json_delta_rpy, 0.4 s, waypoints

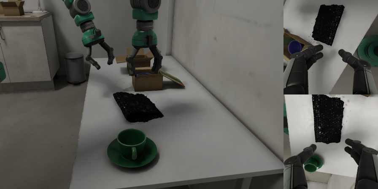R 697 120 179, 0 0 -100, 96 29 0, 75, tips 0 -47 146, 12 45 147, -12 45 147. L 546 276 164, 35 -28 -90, -87 -45 -20, 40, tips 0 29 146, 12 -28 146, -12 -28 146. Camera 564 -649 447, 14 89 -43, 99 -16 1

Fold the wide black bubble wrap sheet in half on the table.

{"done": true}
